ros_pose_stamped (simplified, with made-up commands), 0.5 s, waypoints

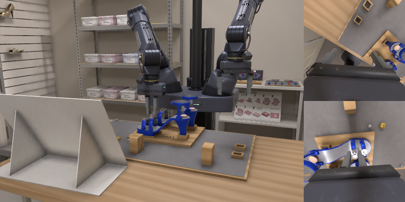R 511 -45 909, 0 0 -100, 0 -100 0, 21. L 401 270 994, 0 0 -100, 50 -87 0, 110. Base. Camera 1524 409 1199, -89 -40 -22, -40 91 -2
right_pose: {position: {x: 0.5107, y: -0.0448, z: 0.9093}, orientation: {x: 1.000, y: -0.002, z: 0.000, w: 0.001}}
right_gripper: {position: 0.0206}
left_pose: {position: {x: 0.4011, y: 0.2701, z: 0.9939}, orientation: {x: 0.966, y: 0.258, z: 0.001, w: 0.002}}
left_gripper: {position: 0.1096}
base: {forward: 0.0000, left: 0.0000, turn_left: 0.000}

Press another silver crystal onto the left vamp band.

right_pose: {position: {x: 0.5418, y: -0.0756, z: 0.9151}, orientation: {x: 1.000, y: -0.011, z: 0.000, w: 0.001}}
right_gripper: {position: 0.0246}
left_pose: {position: {x: 0.4009, y: 0.2701, z: 0.9940}, orientation: {x: 0.966, y: 0.258, z: 0.001, w: 0.002}}
base: {forward: 0.0001, left: -0.0002, turn_left: 0.000}
